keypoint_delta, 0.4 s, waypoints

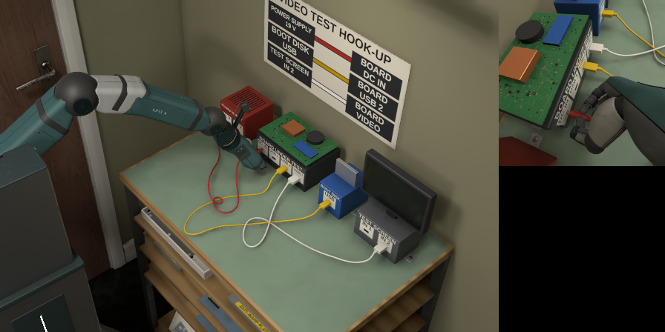R 14 1350 1438, 19 66 73, 54 55 -64, 0, tips 18 36 106, 18 57 108, 7 45 63. Base. Camera 1382, 0 70 72, 100 0 0

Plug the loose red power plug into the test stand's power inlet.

R506499505502504497498499503t504523485i505478483m500500500 B500500500
